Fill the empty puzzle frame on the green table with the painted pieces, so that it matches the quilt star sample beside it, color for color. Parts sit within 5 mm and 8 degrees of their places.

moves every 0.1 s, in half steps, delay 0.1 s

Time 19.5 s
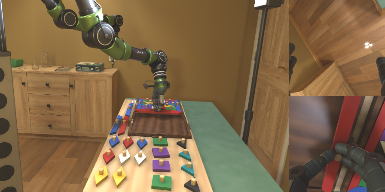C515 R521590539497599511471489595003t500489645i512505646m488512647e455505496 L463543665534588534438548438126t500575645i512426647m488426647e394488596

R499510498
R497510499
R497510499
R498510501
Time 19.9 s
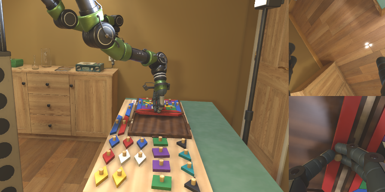C515 R521592539497599511471489595003t500489645i512505646m488512647e455505497 L463543665534588534438548438126t500575645i512426647m488426647e394488596

R498510501m500492497
R498508501
hold
hold
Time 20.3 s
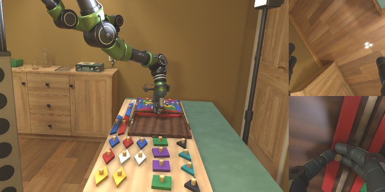C515 R521594539497599511471489595003t500489645i512505646m488512647e456505497 L463543665534588534438548438126t500575645i512426647m488426647e394488596

hold
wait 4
Rt500502500m500496499
R497498499500502500500t500499500m500499500
R497498499500504500500t500498500i500502500m500502500
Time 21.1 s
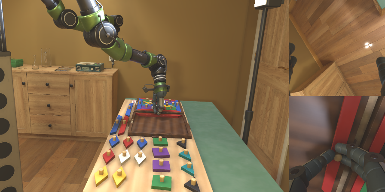C515 R521595539497599511471489595003t500488646i512505646m488512647e456505498 L463543665534588534438548438126t500575645i512426647m488426647e394488596

R497496499t500497500i500503500m500503500
R497490499t500496500i500505500m500504500
R497482499502502499500t500493500i500511501m500508500
R497470499t500493500i500511501m500505500
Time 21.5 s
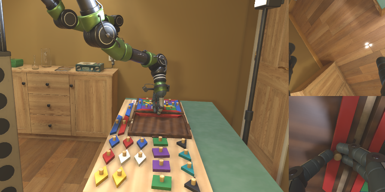C515 R521594540497599511473489596010t500485646i512509646m488516647e456505497 L463543665534588534438548438126t500575645i512426647m488426647e394488596

R496460499500498500500t500495500i500509501
R487458506500486500500i500505500
R471464515498470501500
R446478534498448501500
